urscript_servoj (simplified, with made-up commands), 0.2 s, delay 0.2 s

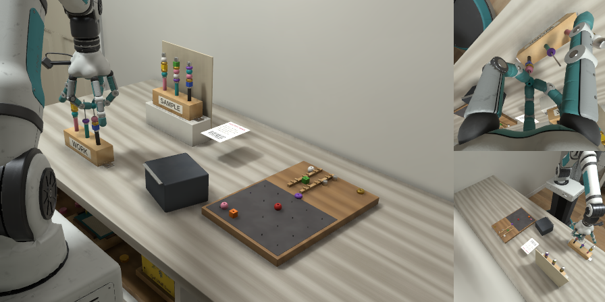R joints -49 35 82 0 63 49, 461 465 150, 0 0 -100, 100 0 0, 11, tips 0 -13 131, 98 -32 141, 8 11 132, -8 11 131, -89 -29 145. Torso joints 615. Base. Camera -111 -565 622, 64 62 -46, 71 -70 3
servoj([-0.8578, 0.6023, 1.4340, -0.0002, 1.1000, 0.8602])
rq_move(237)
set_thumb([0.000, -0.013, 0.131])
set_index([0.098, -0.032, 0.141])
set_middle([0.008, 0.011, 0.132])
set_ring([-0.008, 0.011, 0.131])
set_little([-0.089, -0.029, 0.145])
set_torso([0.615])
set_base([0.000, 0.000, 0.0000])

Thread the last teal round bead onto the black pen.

servoj([-0.8543, 0.6216, 1.4497, -0.0001, 1.0648, 0.8566])
rq_move(255)
set_thumb([0.000, -0.009, 0.128])
set_index([0.100, -0.033, 0.140])
set_middle([0.006, 0.008, 0.130])
set_ring([-0.005, 0.007, 0.128])
set_base([0.000, 0.000, -0.0001])
